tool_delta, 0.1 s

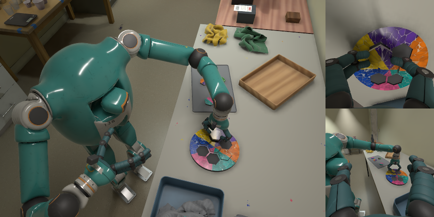R -145 594 344, 59 7 81, 81 -4 -59, 126, tips 0 -75 146, 12 74 147, -12 74 147. L 187 902 550, 1 100 1, 72 0 -69, 42, tips 0 31 131, 12 -28 131, -12 -27 131. Base. Camera 937, -5 78 62, 100 6 0

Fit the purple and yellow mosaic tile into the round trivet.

R500500500500500500500 L501499506500499501485t500490497i500505498m500509497 B500500500
